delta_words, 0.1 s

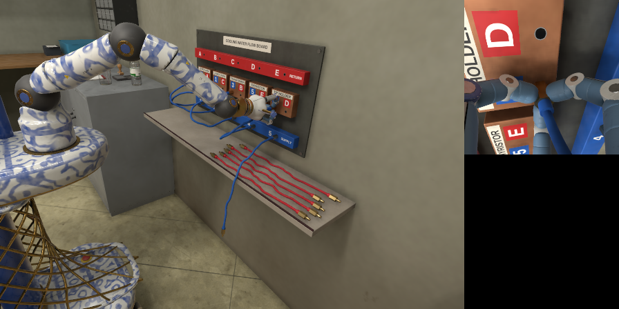R 171 319 1017, 71 20 67, -47 85 24, 11, tips 0 -13 130, 12 7 132, -12 7 132. Base. Camera 1314, 2 46 89, 100 -4 0

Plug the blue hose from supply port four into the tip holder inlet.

R left 2 up 1 near 1 tipaway 0 open 1t500500500i501501500m499501500
